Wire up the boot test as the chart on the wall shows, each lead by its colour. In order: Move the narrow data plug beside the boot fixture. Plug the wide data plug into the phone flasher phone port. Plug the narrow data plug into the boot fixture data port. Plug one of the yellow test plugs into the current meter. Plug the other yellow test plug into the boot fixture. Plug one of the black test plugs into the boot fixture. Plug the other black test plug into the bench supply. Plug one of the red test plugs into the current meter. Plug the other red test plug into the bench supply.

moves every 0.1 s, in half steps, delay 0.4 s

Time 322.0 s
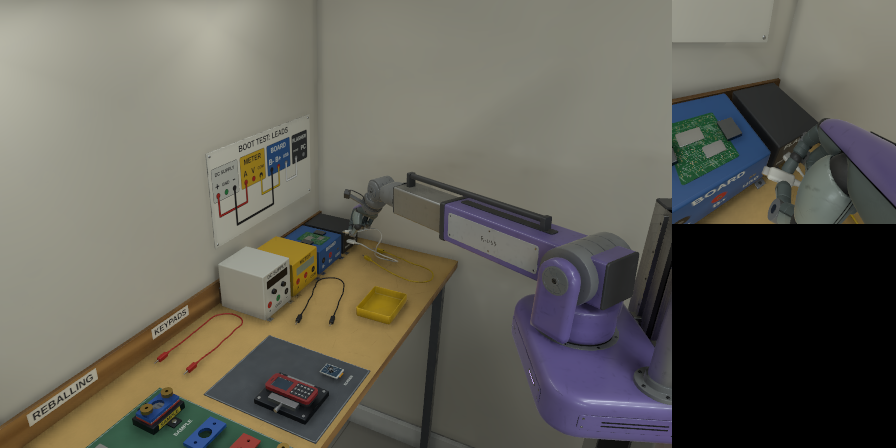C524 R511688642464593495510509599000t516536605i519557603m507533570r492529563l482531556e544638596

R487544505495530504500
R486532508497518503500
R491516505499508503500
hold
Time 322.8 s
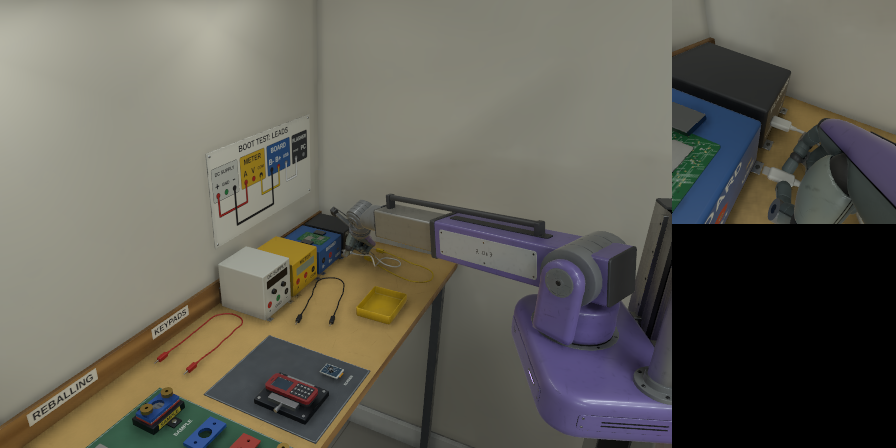C524 R509705643461592508552515584000t516536605i519557603m507533570r492529563l482531556e532651593

R487498505498508501500
R485498506
R489496504500504500500
R493496503
hold
R498500501
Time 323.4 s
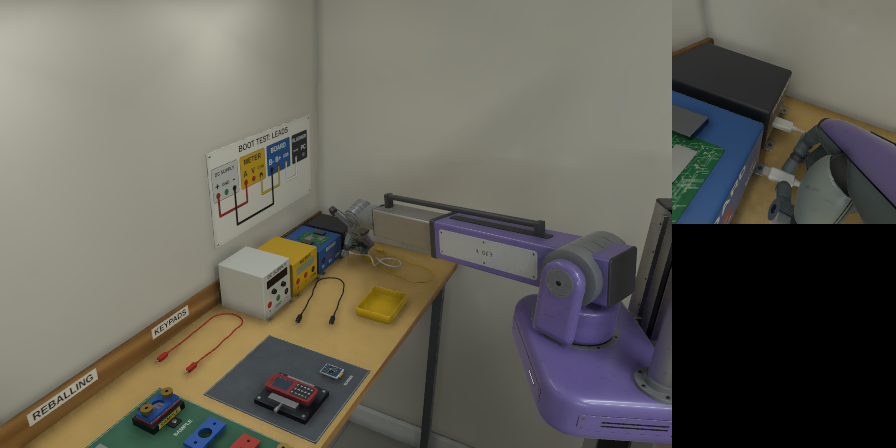C524 R508704643461592508555516582000t516536605i519557603m507533570r492529563l482531556e530651595

R496500501
R496498501
R496498500
R496498500
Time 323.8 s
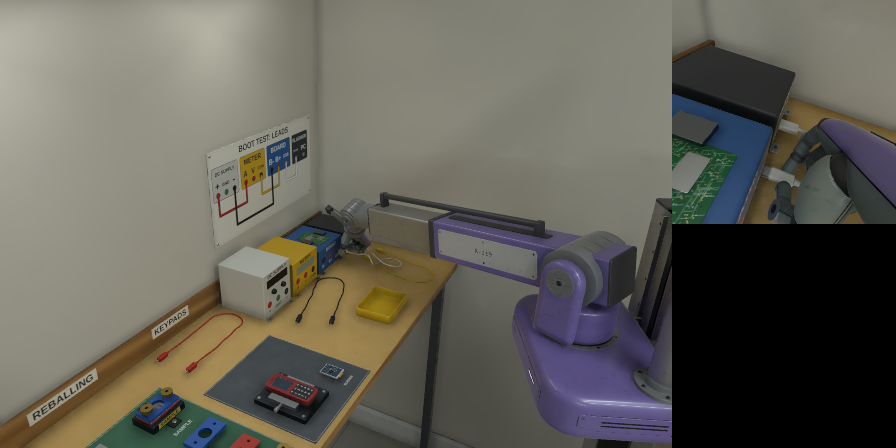C524 R506704644461592509556516581000t516536605i519557603m507533570r492529563l482531556e528651595

hold
R496498501
hold
hold
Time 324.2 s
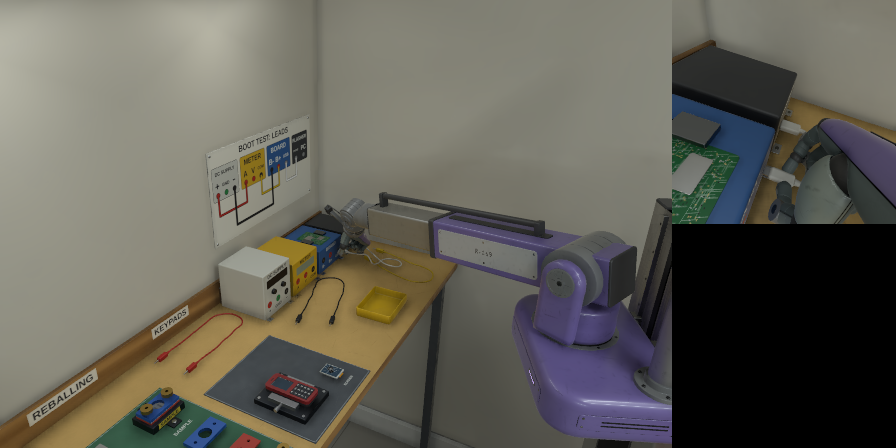C524 R506704644461592509556516581000t516536604i519557603m507533570r492529563l482531556e528651596

hold
R496498500499498498500t505520486i504483487l501500501
R496498500499498496500i504482487
R494498500498500494500t505521485
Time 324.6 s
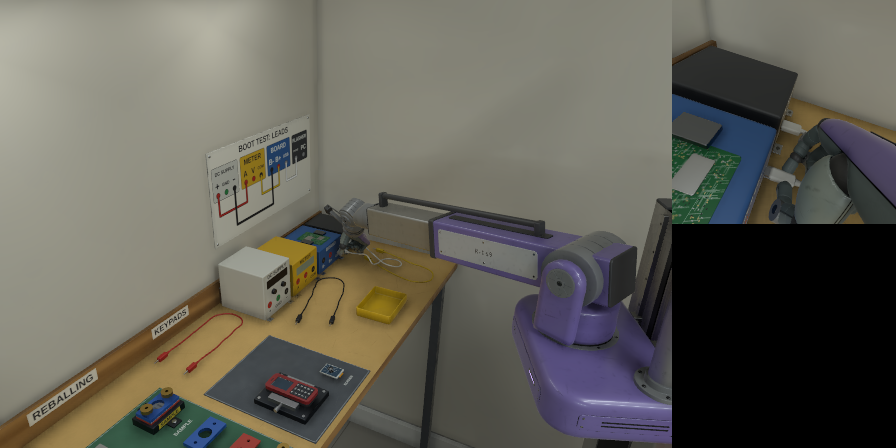C524 R505704645461592509556516581000t515537604i519557603m507533570r492529563l482531556e528651596

R494498500498500494500
R493498503
R493500503497500499500
R490500502
R487500501
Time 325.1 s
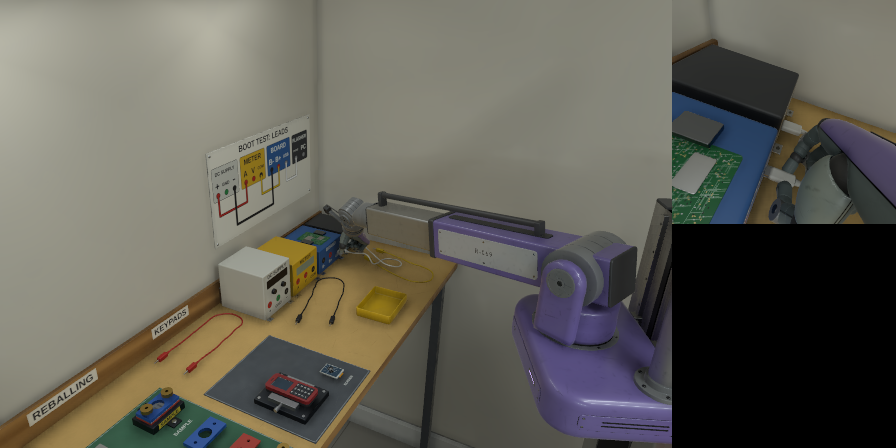C524 R505704644463593508556515581000t515537604i519557603m507533570r492529563l482531556e526650597

R490500502
R493500503
R491502504
R489502500
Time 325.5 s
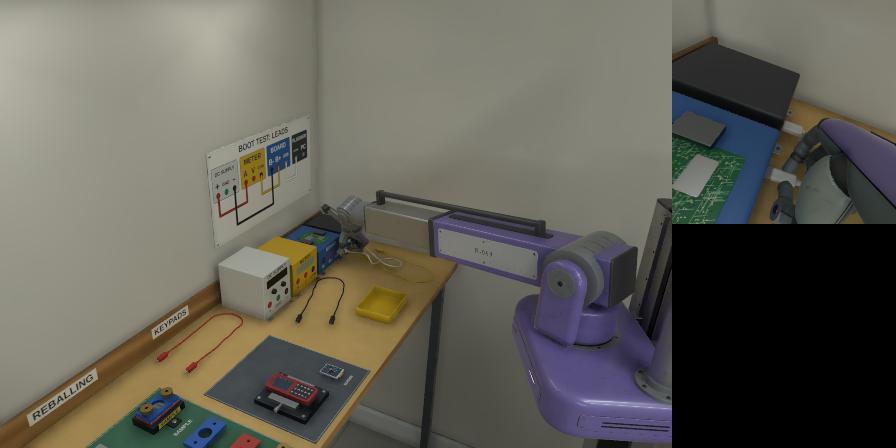C524 R505704645464593507556516581000t514537604i519557603m507533570r492529563l482531556e525650597

R489502500
R494500500
hold
hold
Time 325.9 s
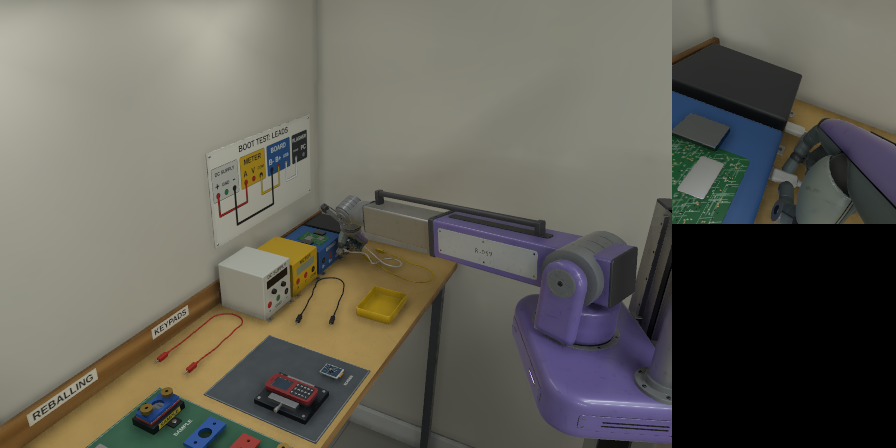C524 R504704645464593507556516581000t514537604i519557603m507533570r492529563l482531556e524650598

hold
R491502499t506523483i505479483
R489500500t506524482
R488500502t507524482
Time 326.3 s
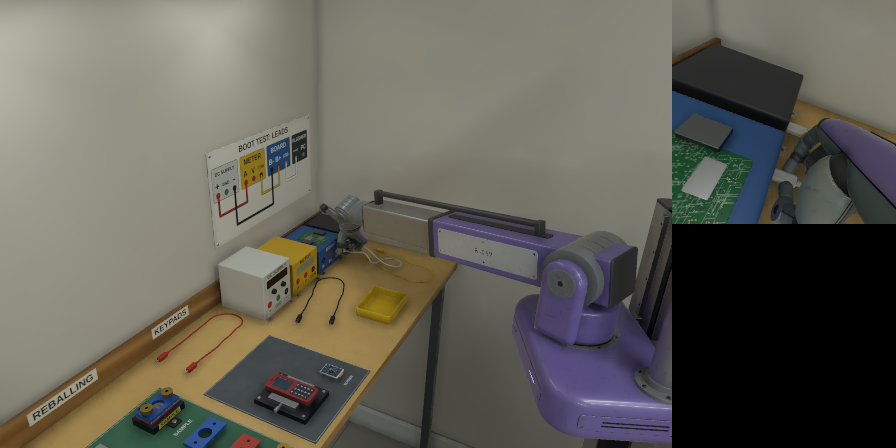C524 R504704645464593507556516581000t514537604i519557603m507533570r492529563l482531556e524650598

hold
Ri505479482
hold
hold
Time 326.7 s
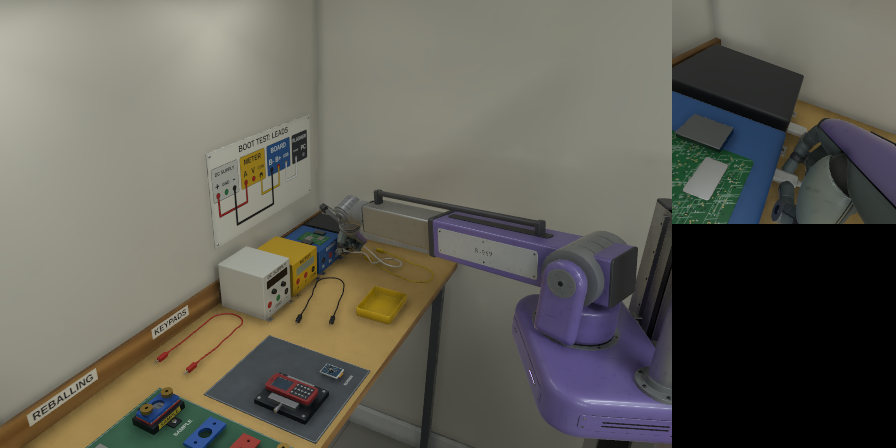C524 R503704645464593507556516581000t513538604i519557603m507533570r492529563l482531556e524650598

R496502500
R501500497
R504500499
R506500498
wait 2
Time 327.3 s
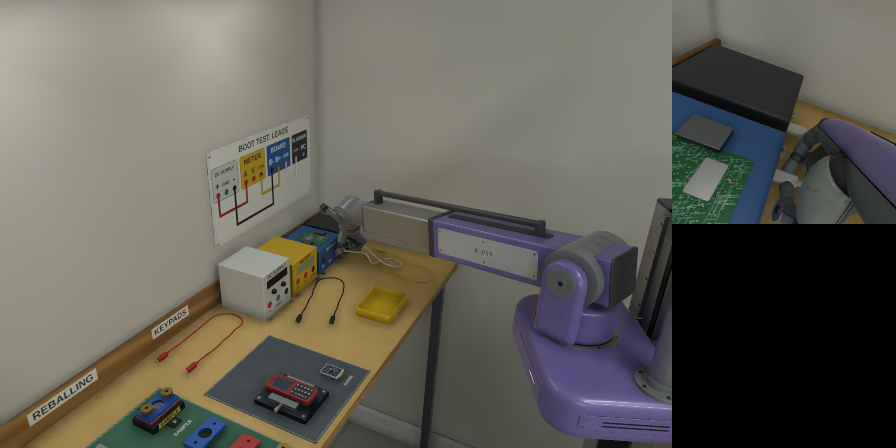C524 R504704645464593507556516581000t514537604i519557603m507533570r492529563l482531556e524650598

hold
Rt506522484i504481485m500500501r500500501l500500502
Rt505512493i502491494m500501505r500499505l501499505
Rt502498498i499504501m500500511r500501510l500500508
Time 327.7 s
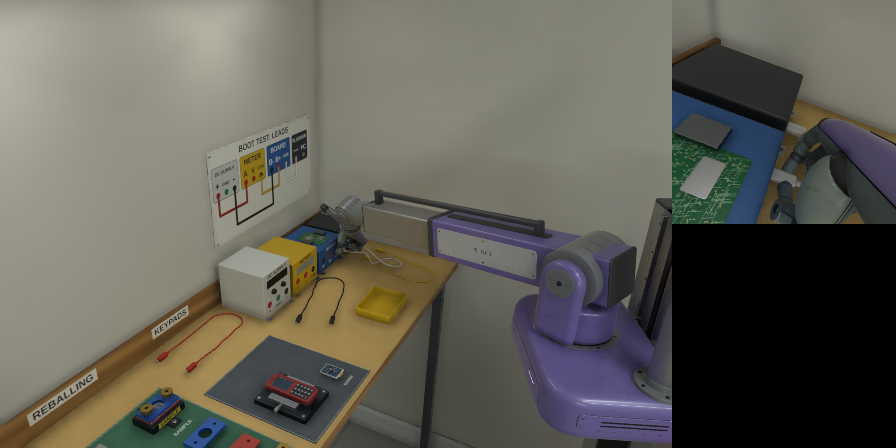C524 R504704645464593507556516581000t515537604i520557603m507533570r492529563l482531556e525650598

Rt502492501i498509502m499503511r500501507l500501508
Rt501491501i495510502m499503509r500501504l500501507
Rt501492502i496507502m500503507r499501503l500501505
Rt501498499i499502500m500501505r499501503l500502506
Rm500501502r499501503l500502506
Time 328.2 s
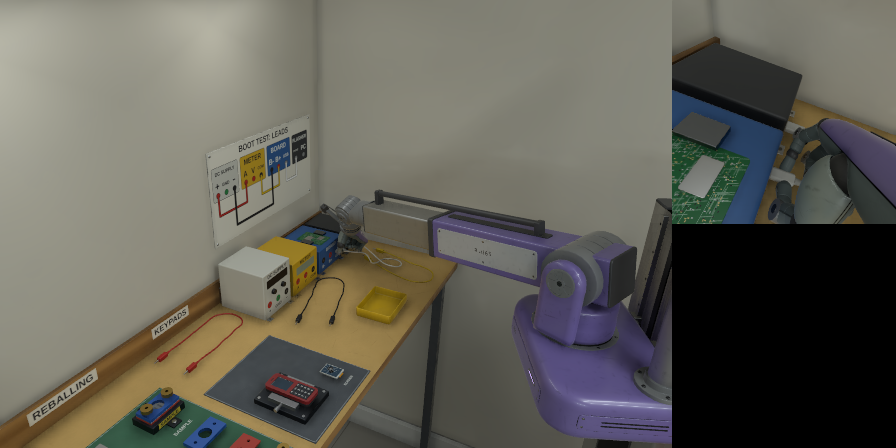C524 R504704645464593507556516581000t516534604i520561604m507533579r492530572l482531563e525650598

R507488497502500499500t500502499m500500501r500501503l500503507
R518470495504500499500l501502506
R540454487510502498500t500499500i500501500m500500501l501501503
R565446473518504497500t500499500l501499499
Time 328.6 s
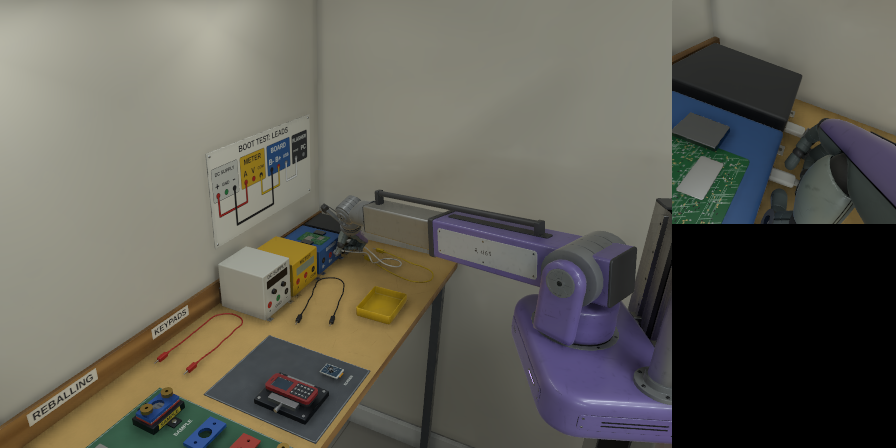C524 R504704645464593506556516581008t518528604i518567605m506536586r491531576l482532569e525650598

R583446455523504498500l501499498
R587458437520504497500
R576470436513504499500l501500499
R555476453506502500500
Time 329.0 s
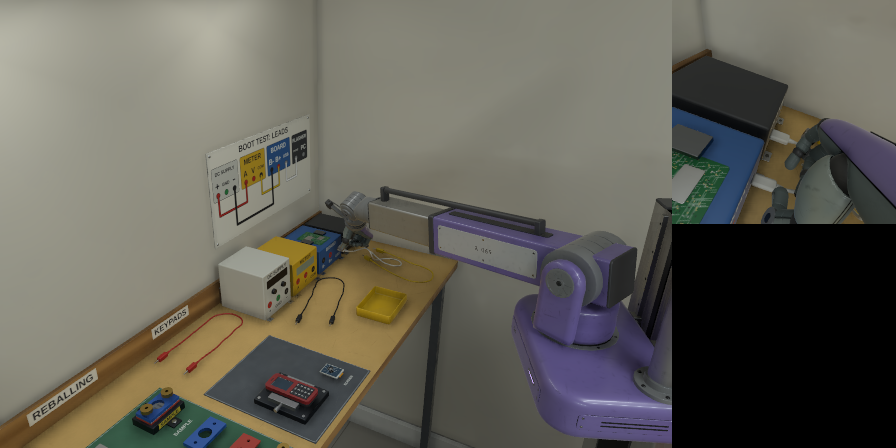C524 R512696643466593514557509581008t518528604i518567605m506536587r491532579l481533573e532645591

R533482474502502499500
R514492491
R504498499
hold
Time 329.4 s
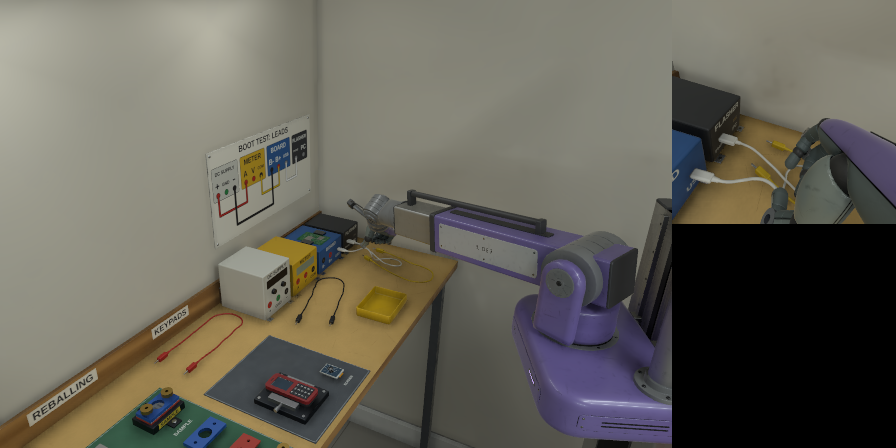C524 R528689632467591524559500581009t518528604i518568605m506536587r492532578l481532571e546641575

hold
R514506492497504497500
R531516481495508491500
R553530471491514486500
R567540463485516484500
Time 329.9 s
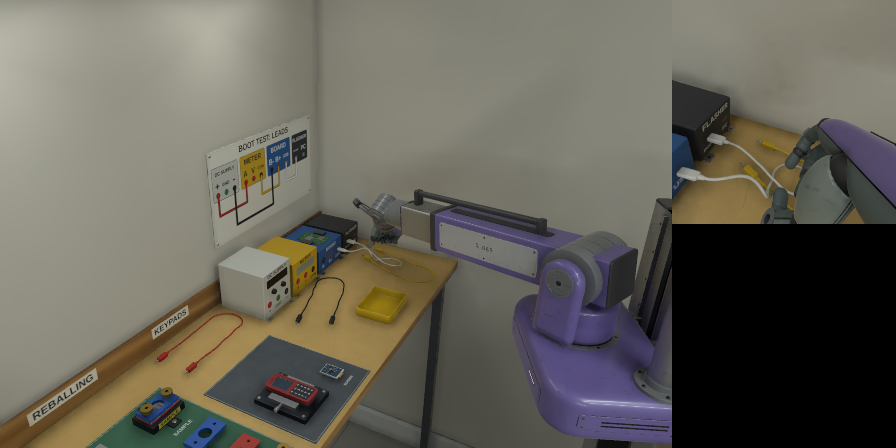C524 R530688630467591524560500580009t518528604i518568605m506536587r492532578l481532571e547640574

R559554469485516484500
R540566480488512485500
R518568491492506490500
R506562498493502494500
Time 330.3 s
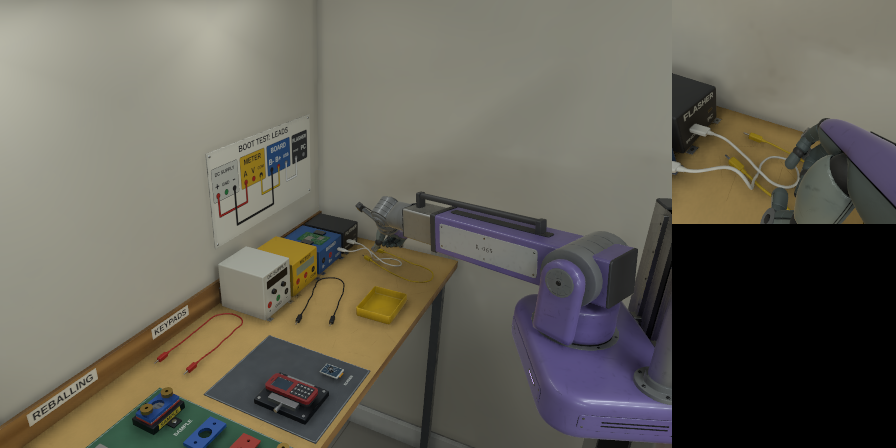C524 R538693626475594521565500576009t518528604i518568605m506536587r492532578l481532571e550643572

R500550500497500497500
R500534500t500502500i500499500
R501518497t500505500i500496500
R499508498
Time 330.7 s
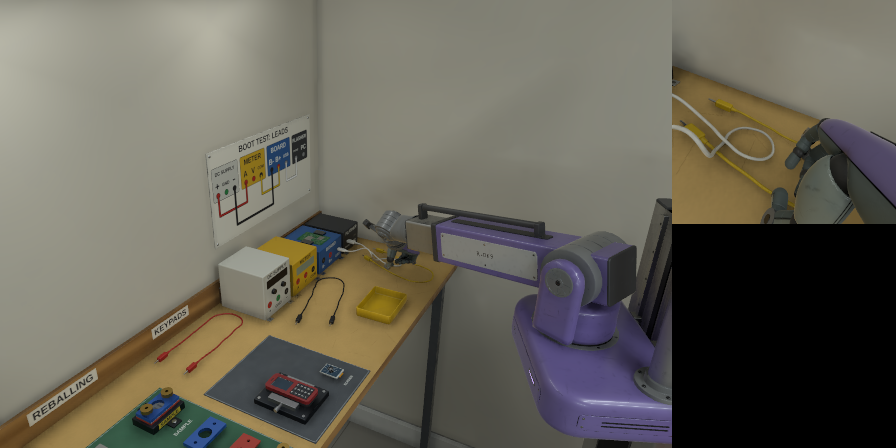C524 R545706622484597516570500571009t518528604i518568605m506536587r492532578l481532571e550653573

Ri500496500
R500506500i500496500
Ri501496500
R501506502t499502501i500496500
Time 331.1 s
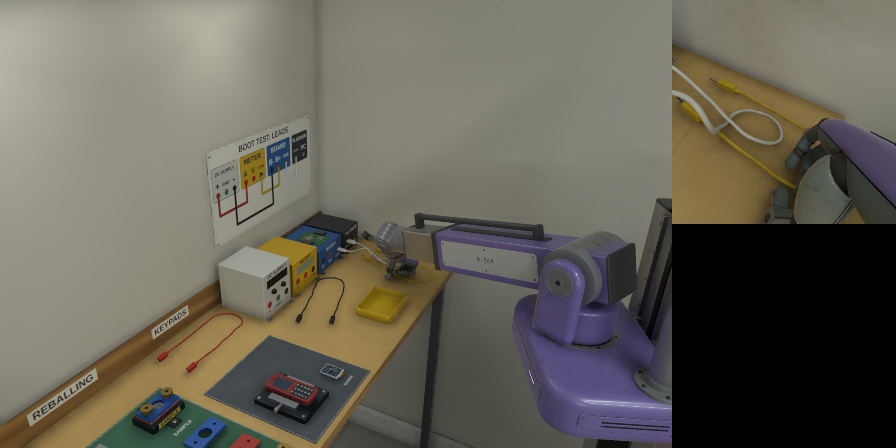C524 R545712622485598515570500571006t518530604i518565604m506536587r492532578l481532571e550657573

Rt499503501i500496500
Rt499503501i500496500
Rt500504501i501496499
Ri501496499
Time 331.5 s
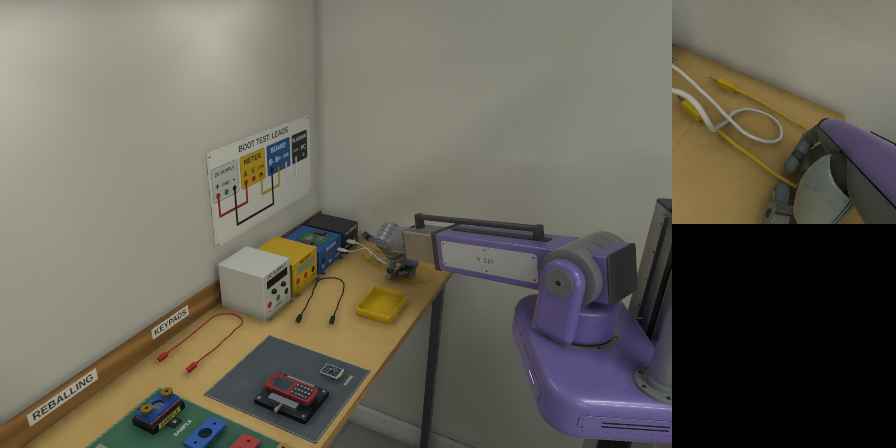C524 R545712622485598515570500571001t518533603i519561604m506536587r492532578l481532571e550657573

R502504499t500503501i501496499
R507502491499504498500t499503501
R514500482499508498500t499503501i500497499
R523500470497512499500t499503502i501496499
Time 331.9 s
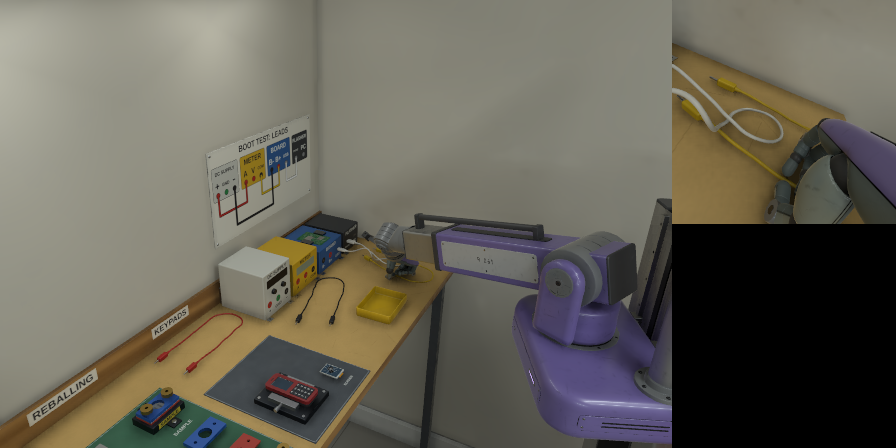C524 R545712622485598514570500571000t518536603i519556603m506536587r492532578l481532571e550657573

R529500463497516497500i500496499
R529500459497518497500t499502501
R528500455497516497500t499502501
R527502453497514497500t499503500i500498498
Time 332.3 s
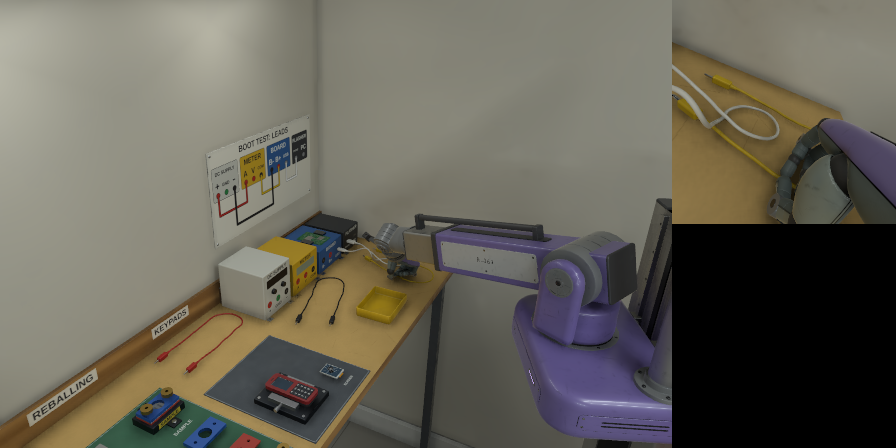C524 R547712619486598514573500568000t518540603i520553603m506536587r492532578l481532571e551657571

R526502451497514497500t499499500
R524502452497514497500t500502498i501495496m500500499r500499498l501500499
R523502453497512499500t500505496i502491494m500498496r500499496l502499496
R522500457497512499500t501508495i503490493
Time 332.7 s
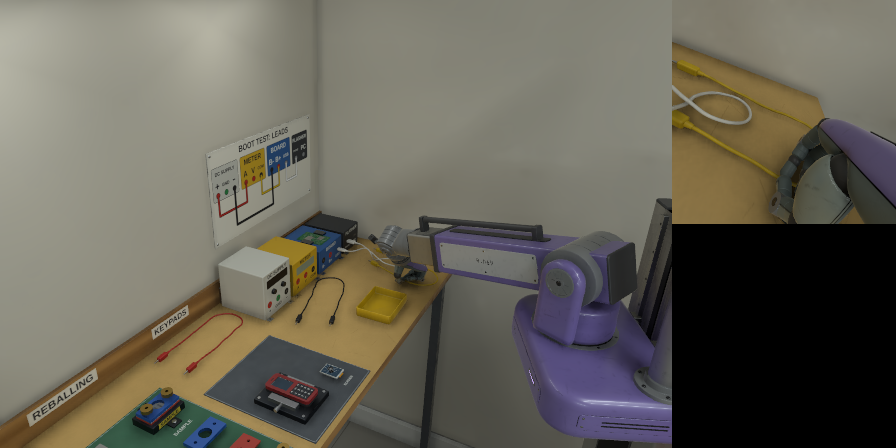C524 R553712611490599514580500560000t518541604i519553604m506536587r492532578l481532571e553656565

R518500463497510499500i502490493m500498496r500499496l502499496
R510500477497506499500t500507496i502492494m500498496r500499496l502499496
Rm500498496r500499496
Ri502491494m500499496r500499496l501499496
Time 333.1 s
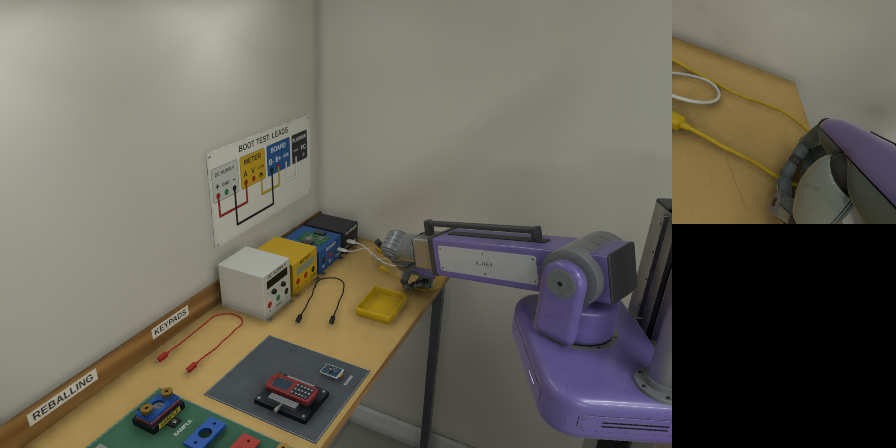C524 R558712602492599513585500552000t518541603i520553603m506535585r492531576l482532569e555656558

Rt500508495i502491493m500499496r500499496l501499496
Rm500499496r500499496
Rm500499496r500499496l501500497
Ri502490493m500499496r500499496
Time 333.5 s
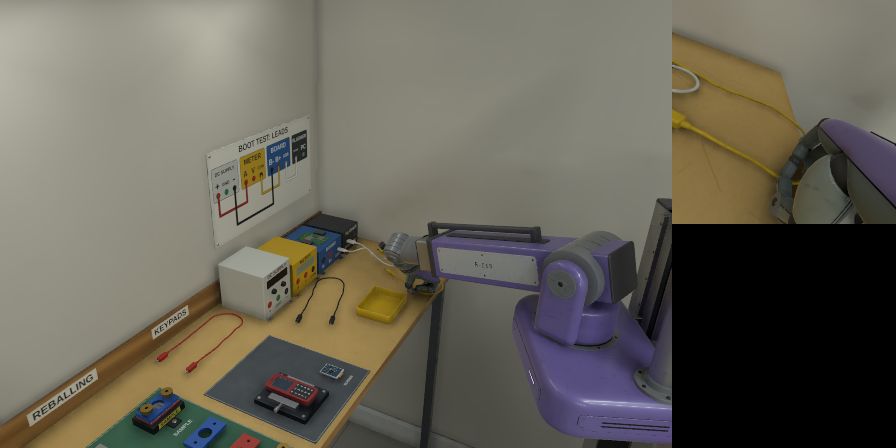C524 R560712598493599512587500549000t518541603i520552603m507533580r492530572l483530564e556656556

Rm500499496r500499496
Rm500500497r500500496l500501499
Rm500500497
Rm500501498l500501499
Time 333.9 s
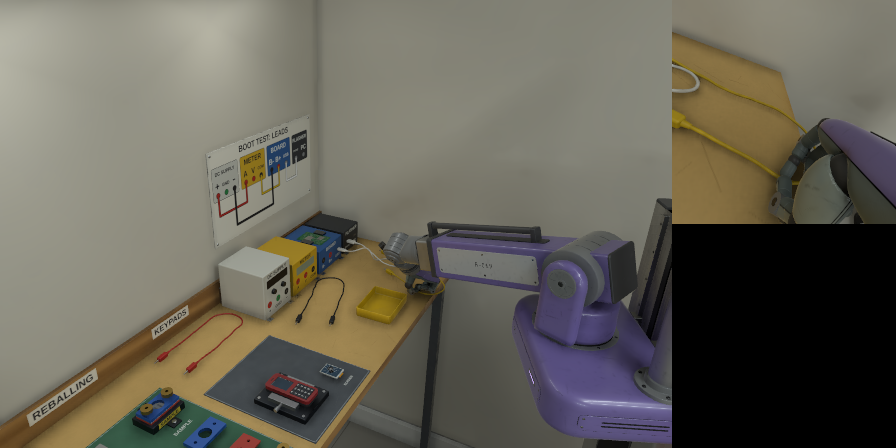C524 R560712598493599512587500549000t518541603i520552603m507532575r492529568l483529560e556656556

Rm500501498r499501498
Rt500509495r499501498
hold
hold
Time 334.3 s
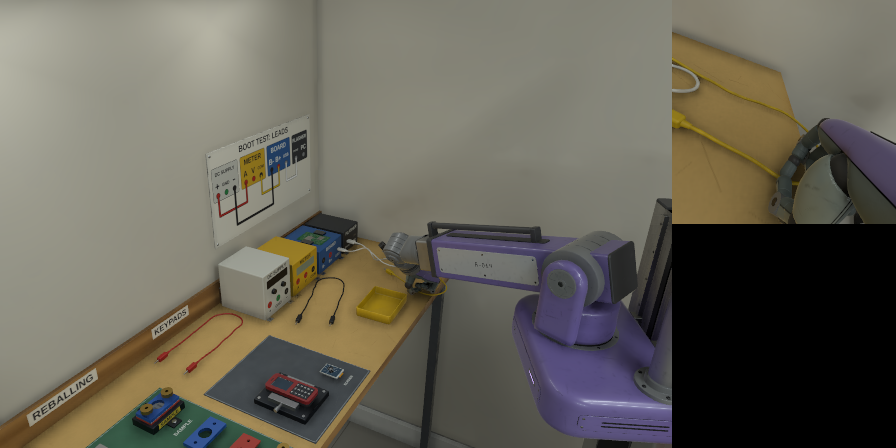C524 R560712598493599512587500549000t518540603i520552603m507532571r492528565l483530558e556656556

hold
hold
hold
hold
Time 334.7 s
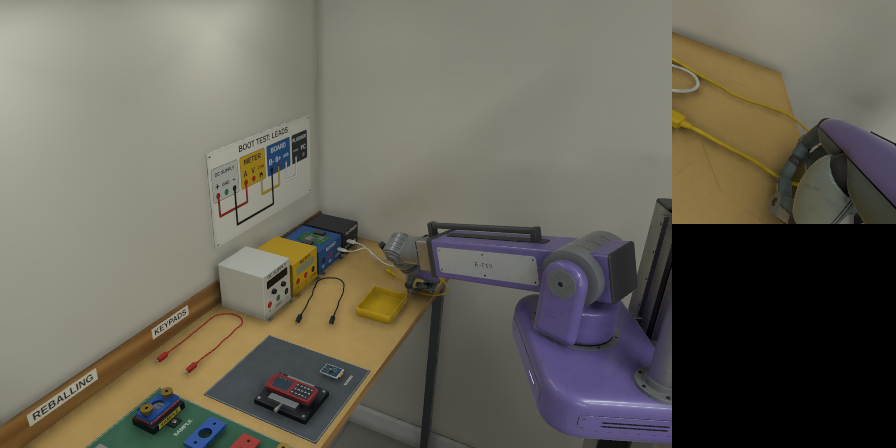C524 R560712598493599512587500549000t518541603i520552603m507533570r492529564l483531557e556656556

hold
hold
hold
hold
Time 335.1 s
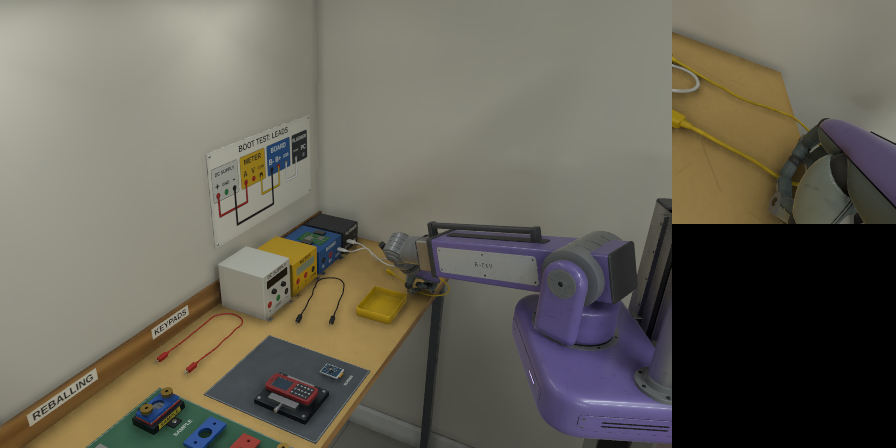C524 R560712598493599512587500549000t518541603i520552603m507533570r492529564l483531557e556656556

Rt501507496i502492494m500500501r500499500l501500501
Rt500500499i500501498m500500506r500500504l501500502
Rt499492501i499510501m500502509r500501510l500500509
Rt499489503i498514502m500502510l499502513
Rt499488504
Rt499490504i499507502r499501503
Rt499492501i499504501m500501503r499501503
